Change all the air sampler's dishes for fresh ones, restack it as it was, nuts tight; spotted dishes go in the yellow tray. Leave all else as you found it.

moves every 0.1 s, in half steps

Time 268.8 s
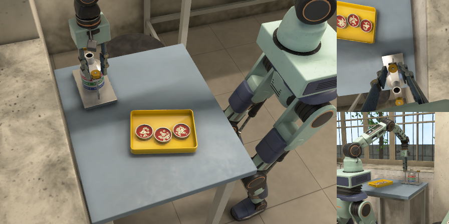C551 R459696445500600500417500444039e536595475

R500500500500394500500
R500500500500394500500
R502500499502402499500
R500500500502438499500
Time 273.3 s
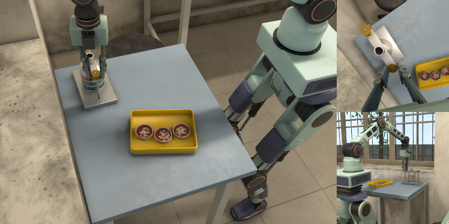C551 R459696446500600500600500508028e540593452

hold
hold
R500500500500502500500
R500498500
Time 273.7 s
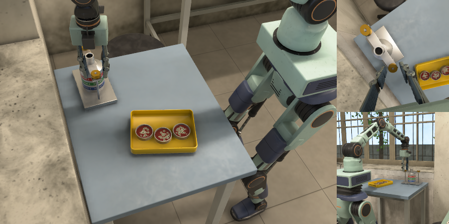C551 R459696446500600500600500507045e540593452

R500488500
R500474503
R495460512500496500500
R487452527500490500503
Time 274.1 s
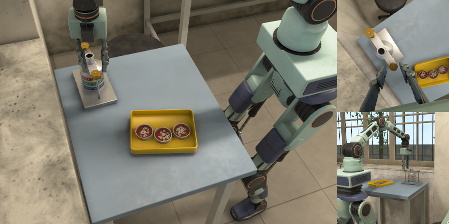C551 R458689447500600500600500509045e541591453

R477458552500484500500
R470472575500480500500
R463488585500478500500
R462498587500478500500
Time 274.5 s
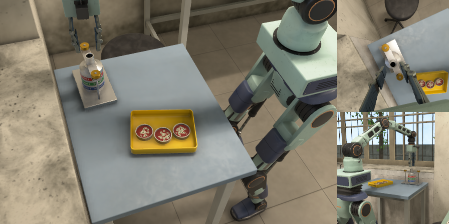C551 R451684464500600500597500524048e538594461

R465512581500480500500
R468524573500480500500
R480532547500486500500
R492532521
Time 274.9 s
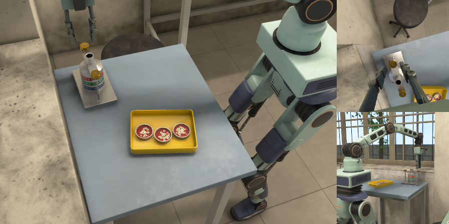C551 R446689477501600499593500536048e532603470

R497522503501498502500
R499510498
R500506500
R500502500500500500500
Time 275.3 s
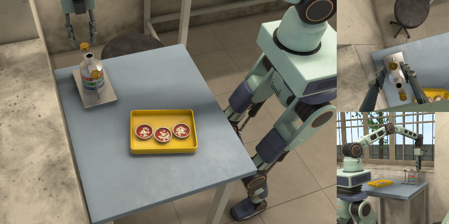C551 R445692477500600500593500536048e531604470

hold
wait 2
R501502502
R503504500
R503506500
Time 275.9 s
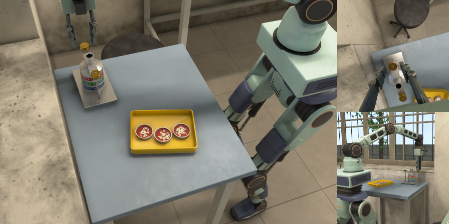C551 R446692477500600500593500536048e531604470

R500508500
R500510500
R500512500
R500512500
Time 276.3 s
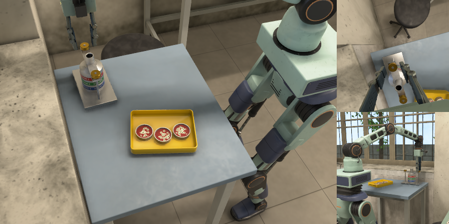C551 R446695477500600500593500536048e531605470

R500512500
R500510500
hold
hold
R500500500500500500472
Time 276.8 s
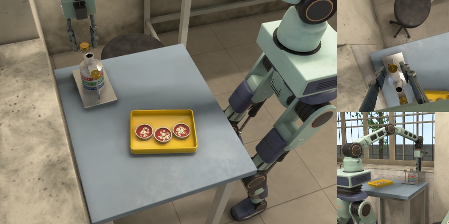C551 R446696477500600500593500536048e531605470

hold
hold
hold
hold
